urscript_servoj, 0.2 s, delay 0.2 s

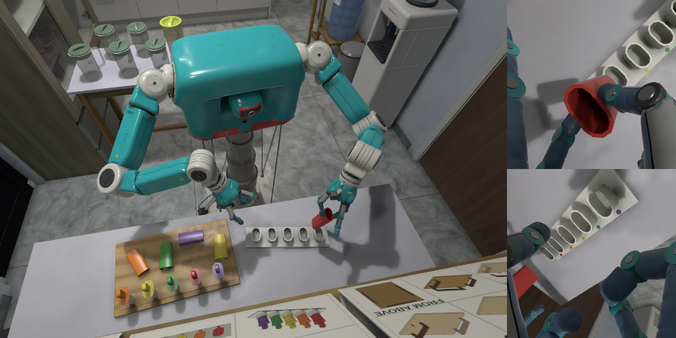R joints 49 42 -40 122 63 -85 -90, 426 -100 961, 27 42 -87, -94 31 -14, 56, tips 0 -50 123, 19 0 91, 0 19 123, -19 0 91. L joints 47 36 -26 102 -117 88 -56, 526 150 967, 30 -43 -85, -33 -88 34, 21, tips 0 17 123, 80 0 120, 0 -18 123, -80 0 120. Torso joints 452. Base. Camera 810 -174 1732, -55 16 -82, 28 96 0
servoj([0.8554, 0.7294, -0.7048, 2.1344, 1.0973, -1.4901, -1.5756]) # right
rq_move(141) # right
set_thumb([0.000, -0.050, 0.123]) # right
set_index([0.019, 0.000, 0.091]) # right
set_middle([0.000, 0.019, 0.123]) # right
set_ring([-0.019, 0.000, 0.091]) # right
servoj([0.8213, 0.6257, -0.4563, 1.7733, -2.0498, 1.5414, -0.9795]) # left
rq_move(212) # left
set_thumb([0.000, 0.017, 0.123]) # left
set_index([0.080, 0.000, 0.120]) # left
set_middle([0.000, -0.018, 0.123]) # left
set_ring([-0.080, 0.000, 0.120]) # left
set_torso([0.452])
set_base([0.000, 0.000, 0.0000])

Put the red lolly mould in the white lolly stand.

servoj([0.9157, 0.8212, -0.7603, 2.1122, 1.1898, -1.6882, -1.6778]) # right
rq_move(142) # right
set_middle([0.000, 0.020, 0.124]) # right
servoj([0.8864, 0.6152, -0.6393, 1.8248, -2.2927, 1.6250, -0.8653]) # left
rq_move(242) # left
set_thumb([0.000, 0.005, 0.116]) # left
set_index([0.084, 0.000, 0.117]) # left
set_middle([0.000, 0.000, 0.113]) # left
set_ring([-0.084, 0.000, 0.117]) # left
set_torso([0.453])
